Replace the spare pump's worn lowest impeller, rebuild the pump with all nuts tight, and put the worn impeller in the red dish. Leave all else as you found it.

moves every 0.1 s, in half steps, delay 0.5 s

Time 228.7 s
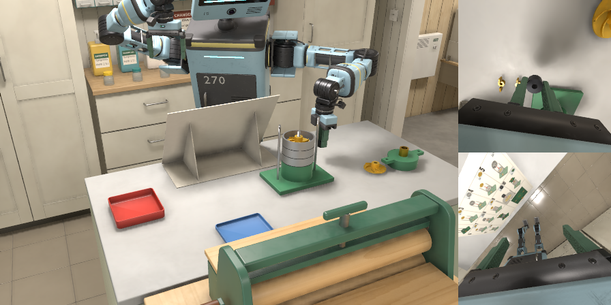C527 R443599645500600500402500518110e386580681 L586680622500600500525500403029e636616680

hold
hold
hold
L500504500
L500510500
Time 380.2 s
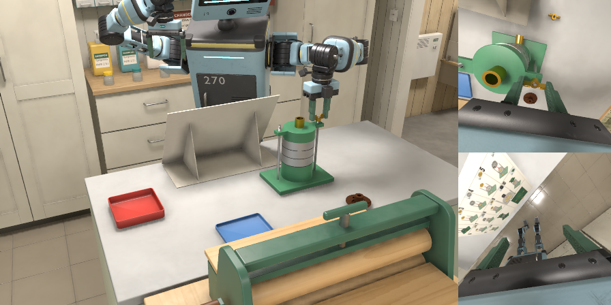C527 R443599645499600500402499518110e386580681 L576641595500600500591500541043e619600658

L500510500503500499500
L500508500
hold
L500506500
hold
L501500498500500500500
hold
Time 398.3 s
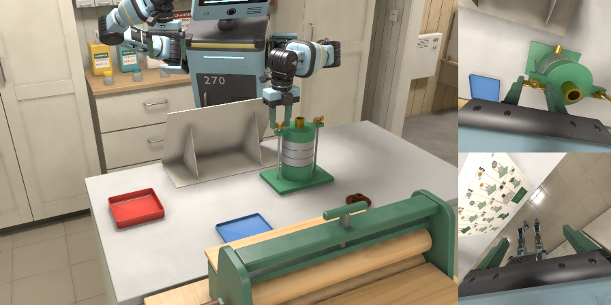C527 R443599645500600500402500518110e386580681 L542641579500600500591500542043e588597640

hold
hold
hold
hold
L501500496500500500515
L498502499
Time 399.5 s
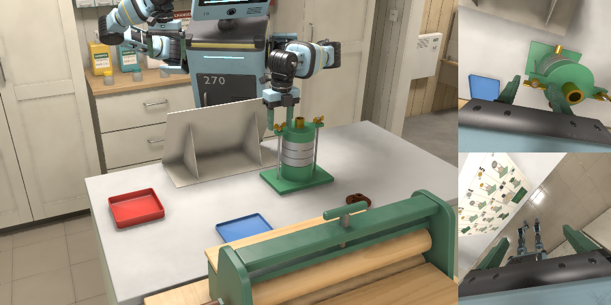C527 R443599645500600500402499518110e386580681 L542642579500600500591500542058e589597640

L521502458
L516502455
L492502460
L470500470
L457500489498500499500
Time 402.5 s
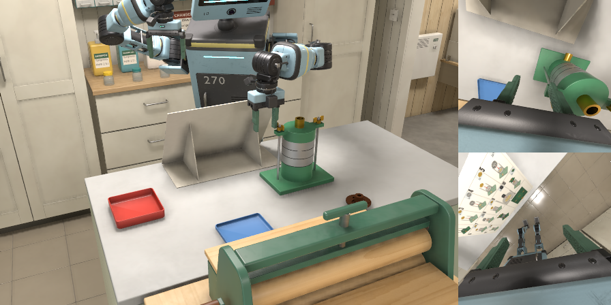C527 R443599645500600500402500518110e386580681 L531642580500600499590500543057e580597637

L496502459500498500500
L477500466
L479500479
hold
hold
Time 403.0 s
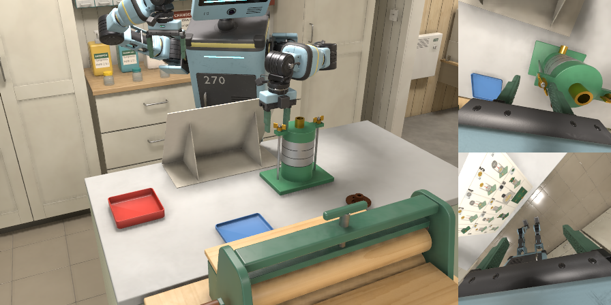C527 R443599645500600500402500518110e386580681 L540642575500600499590501544058e585598638

hold
L479500502
L462500507e482492498
L460500521
L472500535
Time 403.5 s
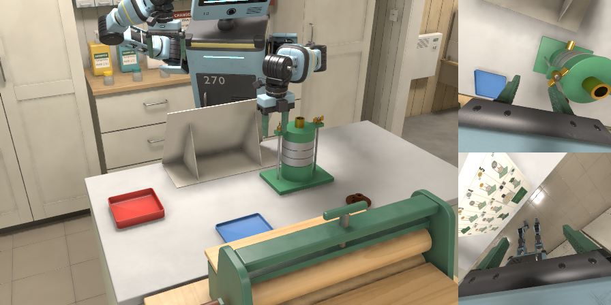C527 R443599645499600500402499518110e386580681 L537642570500600500590500545058e576599636

L489500543
L501500544
L520498536
L537500522
L542500499502498501500
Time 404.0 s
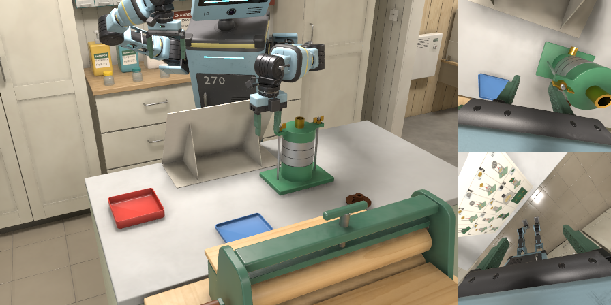C527 R443599645500600500402500518110e386580681 L531642572500600499590500544058e574598636

L540500479
L532500466
L522502457
L499502458
L478502464
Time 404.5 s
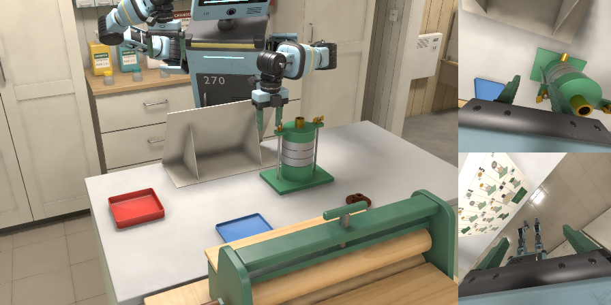C527 R442599645500600500402500518110e386580681 L534643581500600499590501544057e585598638

L460500479498500499500
L453500496e464490495
L460500515e493490502
L471500533500498500500
L486500544
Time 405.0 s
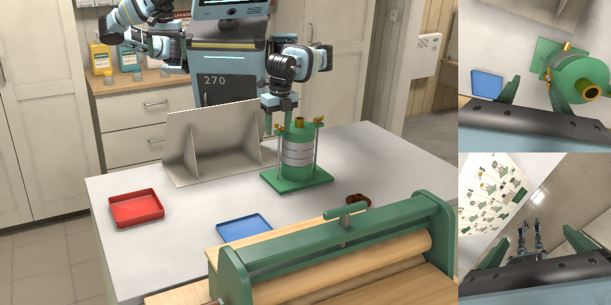C527 R443599645499600500402499518110e386580681 L539643571499600500589501545058e581599637

L496500545
L518498537
L536500526
L537500509
L533500496
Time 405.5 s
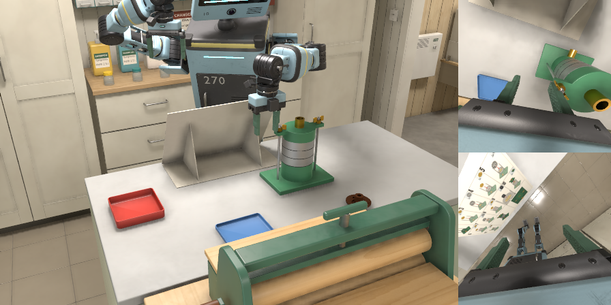C527 R443599645500600500402499518110e386580681 L530643574500600500589500546058e575598636

L528500496
L526500504
L526500498
L523500486
L512500489
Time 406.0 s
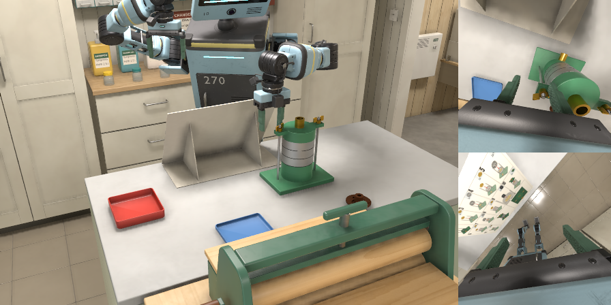C527 R443599645500600500402500518110e386580681 L536643581500600499589501546057e586598638

hold
hold
L500500500500500500460
L500500500500500500460
L500500500500500500460
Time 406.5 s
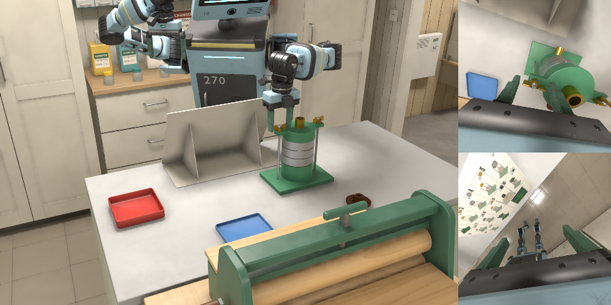C527 R443599645499600500402499518110e386580681 L542643579500600500589500546058e590599640

L500500500500500500460
L500500500500500500490
L500500500500500500490
L500500500500508500490
L500500500500524500500e501496503
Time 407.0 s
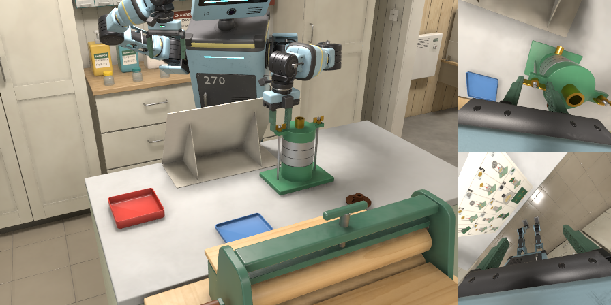C527 R443599645499600500402499518110e386580681 L542643579500600500589500546043e589599639

L500500500500534500500
L500500500498536499500
L500500500498538499500
L500500500500538500500
L500500500500538500500
L502500501500538500500
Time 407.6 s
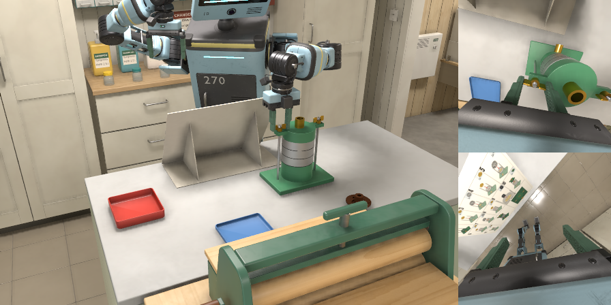C527 R443599645500600500402499518110e386580681 L542643579500600500593500536043e589598640

L502500501500538500500
L502500501498538499500e502496501
L502500501498530499500
L502500501500516500500
hold
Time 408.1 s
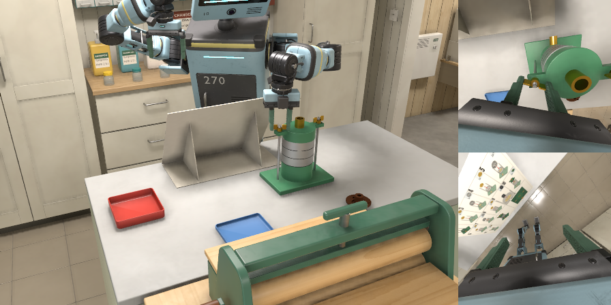C527 R443599645500600500402500518110e386580681 L542643579500600500600500502043e589599639

hold
L502500501500502500515
hold
hold
hold
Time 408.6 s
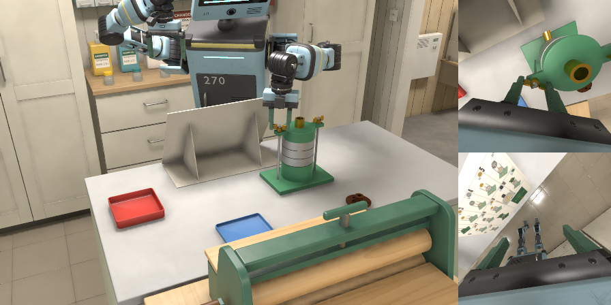C527 R443599645500600500402500518110e386580681 L542643579500600500598500479043e589599639

L500496500
L500476500500496500500
L506454502499490502500
L527450513499480502500
L550462522500470500500
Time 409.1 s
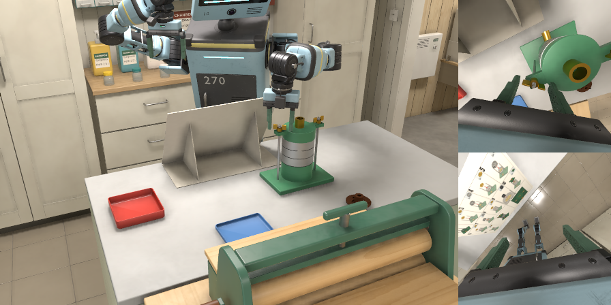C527 R443599645499600500402499518110e386580681 L542643579500600500598500478058e589599639

L564474528500464500500
L570484530502462501500e561494534
L572492533502462501500e560494535
L572496533500462500500
L572502533501462498500
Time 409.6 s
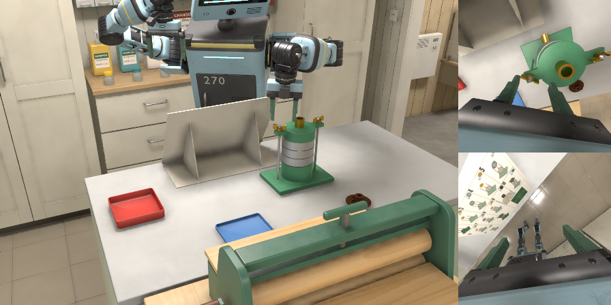C527 R442599645500600500402500518110e386580681 L546634581499600499599501489058e591596641

L570508530502462501500
L559522525502464501500
L544532520502470501500
L522524511500482500500
hold
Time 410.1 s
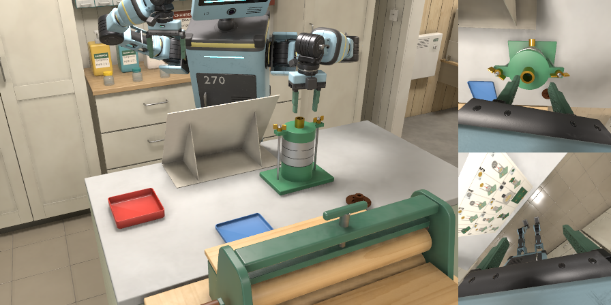C527 R443599645500600500402500518110e386580681 L565631589500600499597501525058e607595650

hold
hold
L499514502500502500500
L499528504500504500500
L499530504
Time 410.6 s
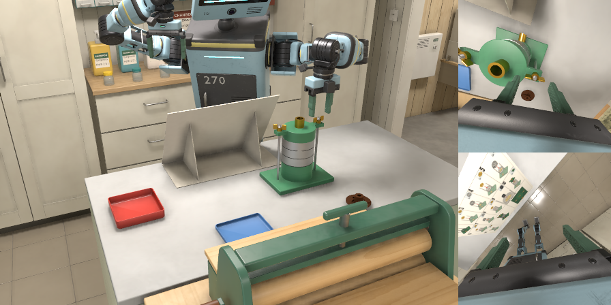C527 R443599645500600500402499518110e386580681 L577636595499600499587501549058e618599658

L499524502
L500514500
L500506500
hold
L500500500500500500460
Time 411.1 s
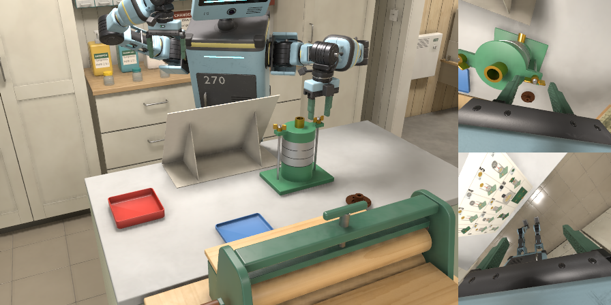C527 R443599645500600500402499518110e386580681 L576640595500600499588501547058e619600658

L500500500500500500460
L500500500500500500460
L500500500500500500460
L500500500501500498490
L500500500501500498490
